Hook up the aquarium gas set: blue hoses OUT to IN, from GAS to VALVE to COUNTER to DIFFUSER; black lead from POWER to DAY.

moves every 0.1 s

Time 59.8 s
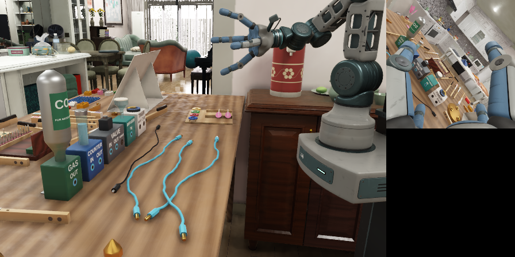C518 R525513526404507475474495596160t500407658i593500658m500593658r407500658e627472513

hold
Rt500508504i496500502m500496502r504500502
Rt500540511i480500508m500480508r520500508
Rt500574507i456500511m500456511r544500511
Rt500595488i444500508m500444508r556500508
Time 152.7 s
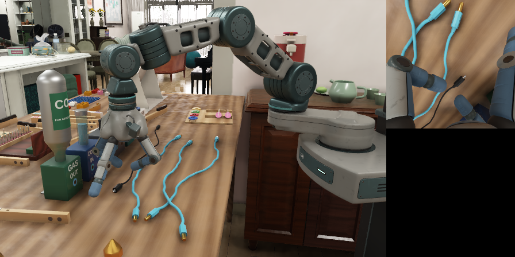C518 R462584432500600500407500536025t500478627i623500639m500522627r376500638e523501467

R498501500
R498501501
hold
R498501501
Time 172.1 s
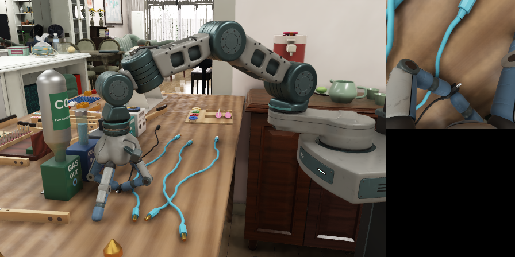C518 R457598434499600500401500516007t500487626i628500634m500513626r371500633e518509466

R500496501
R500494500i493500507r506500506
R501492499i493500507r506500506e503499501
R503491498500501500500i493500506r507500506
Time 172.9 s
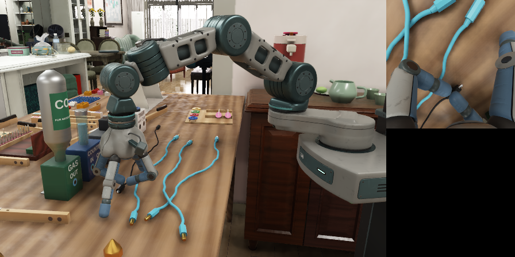C518 R462594430500600500402500521003t500489626i615500645m500510625r383500644e521506465

R514503492500504500500r492500493
R510504494500503500500r497500498
R506505497
R502505499
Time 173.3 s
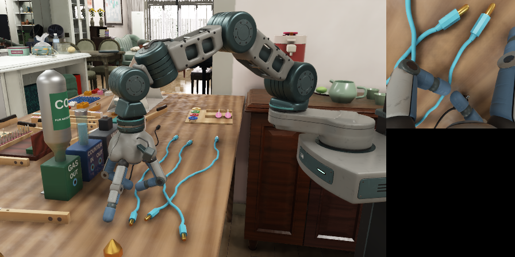C518 R467595428500600500403500526006t500488628i624500639m500512628r376500638e524504464

R500503500
hold
hold
R500498501500501500500
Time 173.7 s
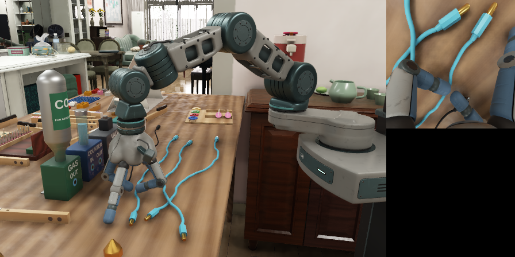C518 R467596428500600500403500526006t500488628i624500639m500512628r376500639e523505464

R501495504499502500500r500500499
R504488509497505501500
R506480514496508502500
R509472518495511502500
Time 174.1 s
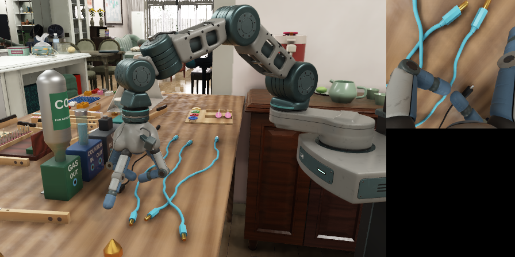C518 R469590432497600496406499534006t500488628i624500639m500512628r376500638e526500469

R510468520494513502500
R509471520494513502500
R507476517495510502500
R504485510497506501500
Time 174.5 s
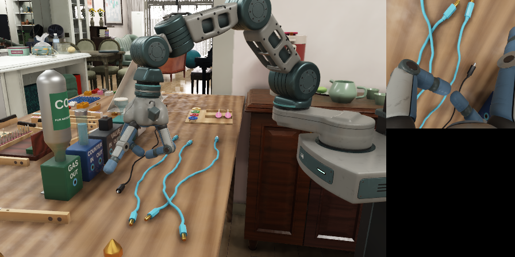C518 R472578439493599489413499549006t500488628i624500639m500512628r376500638e535491480

R502491505498503500500
R501497502
R500499501500501499500
hold
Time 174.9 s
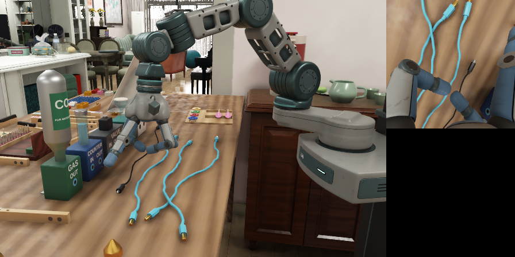C518 R472577440493599488414500551006t500488628i624500639m500512628r376500638e536490482

hold
hold
Rt500503502i496500503m500500503r504500504
Rt500514510i480500515m500505519r520500515
Rt500526514i439500529m500505531r560500529
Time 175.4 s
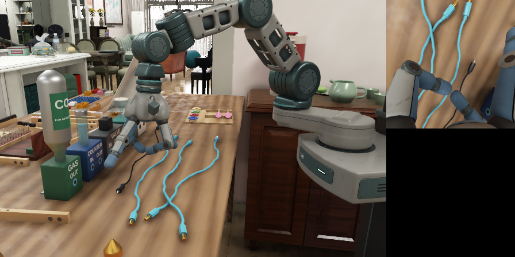C518 R472577440493599488414500551002t500492632i618500643m500513634r382500643e536490482

Rt500534510i417500526m500512533r583500526
Rt500528502i425500513r576500513
Rt500519495m500503508
Rt500510494m500497501
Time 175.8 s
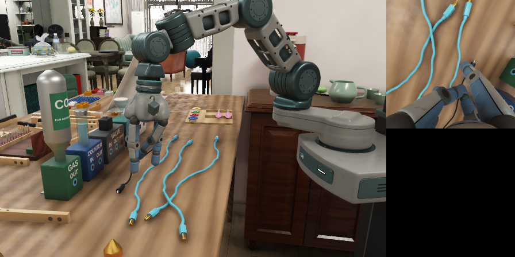C518 R472577440493599488414500551000t500521648i534500669m500531668r466500669e536490482

Rt500504497i491500498m500495499r508500498
Rt500499500i492500494m500489493r513500492
Rt500489505i488500479m500486479r507500480
Rt500484507i494500464m500490463r503500464
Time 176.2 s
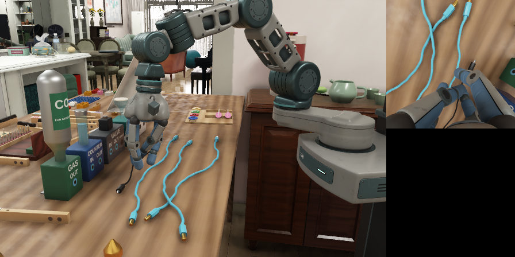C518 R472577440493599488414500551000t500519648i520500661m500528663r482500660e536490482

Rt500484507i500500463m500494465r498500468
Ri505500479m500493474
Rm500499486r498500491
Rt500494502i503500496m500500493r497500497
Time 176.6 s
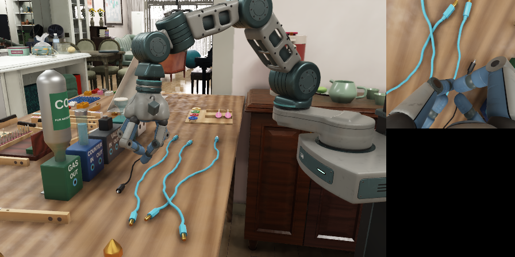C518 R472577440493599488414500551000t500504655i520500628m500522629r480500629e536490482

Ri501500496r499500496
Rt500491501m500496502r505500502
Rt500491500m500496502r505500502
Rt500491500m500495502r505500502
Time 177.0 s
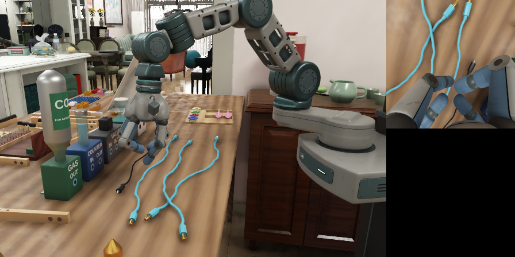C518 R472577440493599488414500551006t500495657i521500625m500519628r483500629e536490482

Rt500492501m500495502r506500501
Rm500495502r506500500
Rm500495501r506500498
Rm500495501r507500497
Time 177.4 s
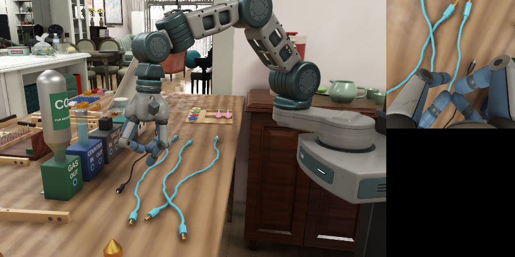C518 R472577440493599488414500551008t500487658i521500624m500514630r489500629e536490482

Rm500495501r507500496
Rm500495501r507500496
Rm500495501r507500495
Rm500495501r507500495
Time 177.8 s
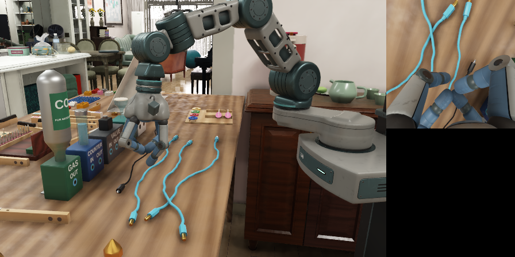C518 R472577440493599488414500551006t500487658i521500624m500512634r493500629e536490482

Rm500495501r507500494
Rm500494501r508500494
Rm500494501r507500493
R501500502500501501500m500495501r507500495e503503503
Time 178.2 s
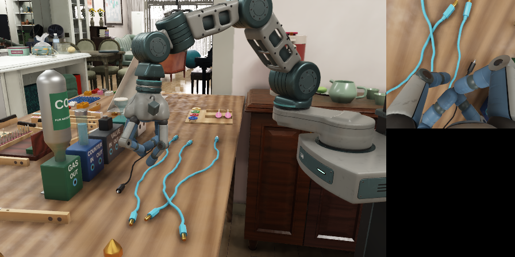C518 R472577440493599488414500551004t500487658i521500624m500509638r501500622e536490482

R501499505499503502500m500498502r506500495
R502499512498506503500m500500503r506500496
R503498518498510505500m500501504r506500495
R504498523497513507500m500502504r506500495
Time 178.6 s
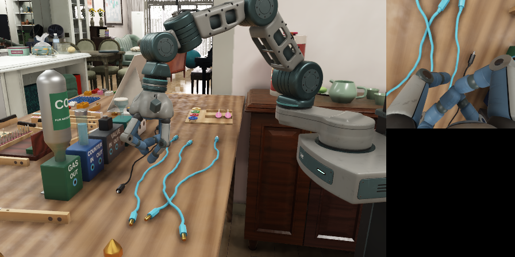C518 R473576446486598487420497560003t500487658i522500625m500509642r507500618e540489486

R505497527496516508500m500502504r506500494
R504497530496517508500m500503504r506500494
R504497530496517508500m500503504r506500493
R505498529496517508500m500503504r506500493
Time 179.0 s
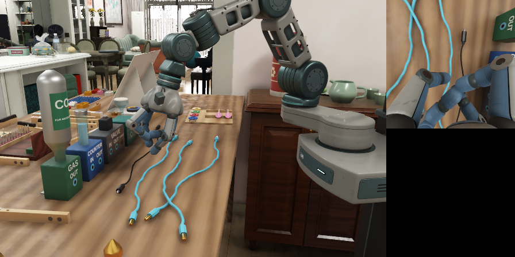C518 R474575458471595486438493578007t500487658i524500626m500512647r509500618e551484494

R505498530496517508500m500503504r506500492
R505497530496517508500m500504504
R505497529496517508500m500504504r506500492
R505498529496517508500m500504504r506500493
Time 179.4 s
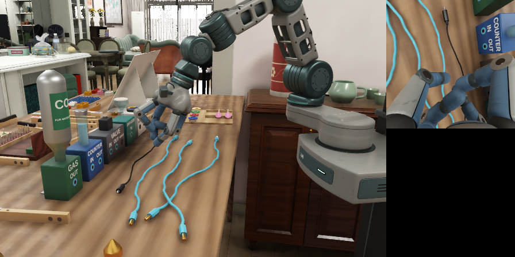C518 R476574470457590489460492591011t500487658i523500626m500517652r515500610e561480500

R504498529496517508500m500504503r505500494
R504498529497517508500m500504503r505500494
R505498529497518508500m500504503r505500494
R504498529496517508500m500504503r505500494
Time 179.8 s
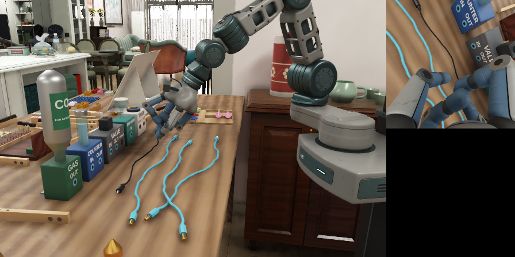C518 R477573483445583497486494599016t500487658i521500625m500522656r520500603e568478504

R504498529496517508500r504500494
R503498530497518508500
R503499530498518507500m500501501r501500498
R502501532499518505500
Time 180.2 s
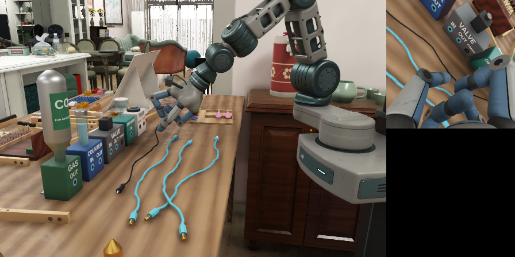C518 R478572496437577508511499599018t500487658i521500625m500524657r523500599e572477506

R500502533500518504500e498506498
R498503533501519504500
R499503533502520503500
R498504533502520502500
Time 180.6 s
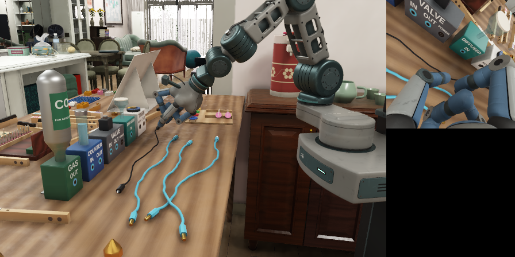C518 R478573511438574526539499592019t500487658i521500625m500524658r523500599e571479505

R497504533502519502500
R498504534502519503500
R498504534502519503500
R498504534503520502500
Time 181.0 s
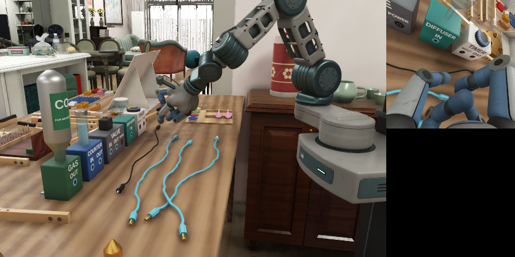C518 R477575526445571544563499578019t500487658i521500625m500524658r523500599e564482504

R497504534502520502500
R496505533502519502500
R497506533502518502500
R495508530502517502500
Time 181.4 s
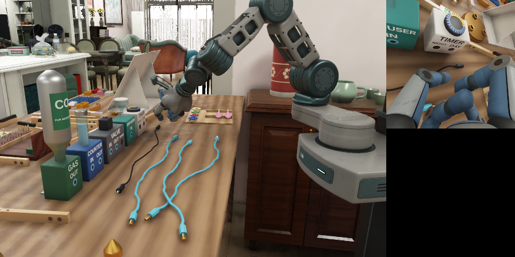C518 R476577540458569559581499558019t500487658i521500625m500524658r523500599e555487503

R495510528501515502500
R494511523501512501500
R495511518501509500500
R495509511501505500500e488512501
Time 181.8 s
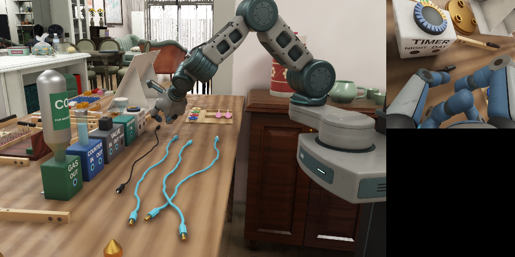C518 R473582549468568566590500544019t500487658i521500625m500524658r523500599e545493503

R498505507e496507502
R500501503500501500500e498503501
Re499500500
hold
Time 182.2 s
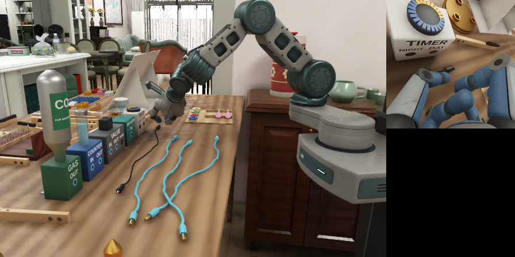C518 R473583550469568567590500543019t500487658i521500625m500524658r523500599e544494504

R500500500
R500500500
R499501500
R498501502500501500500
R495502504500502500500
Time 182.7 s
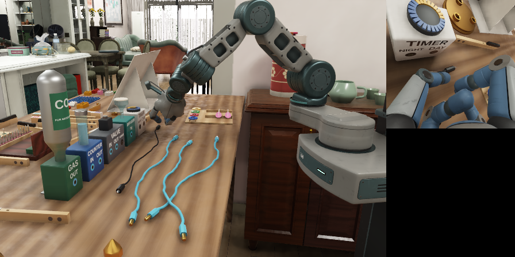C518 R473583551469568567591500542019t500487658i521500625m500524658r523500599e543495504

R492505507500503499500
R489508510501504499500
R488510514501506498500
R488511513501505498500
